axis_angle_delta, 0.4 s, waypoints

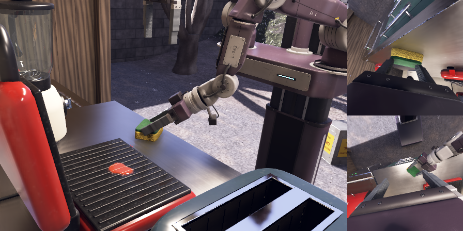R 433 -181 287, 0 0 -100, 0 100 0, 110. L 493 -129 31, 46 -65 -61, 82 58 0, 69. Camera 1029 579 428, -61 -69 -38, -76 64 7

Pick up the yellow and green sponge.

right position: 0.0 0.0 0.0
left position: 0.2 0.2 1.5; rotation: 0.85 0.40 0.36 0.7; gripper: 6.7
